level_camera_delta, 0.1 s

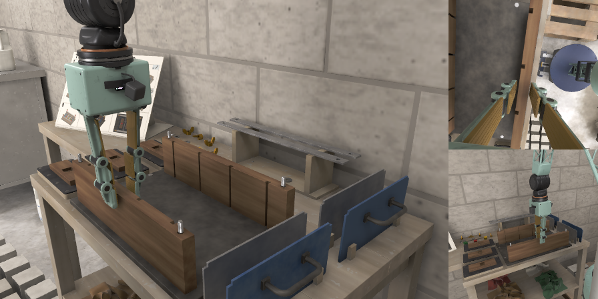R -199 334 675, 0 100 0, -76 0 -65, 34. Base. Camera 448, -1 35 94, 100 2 0

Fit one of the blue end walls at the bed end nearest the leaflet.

R502465499500501500500 B500500500
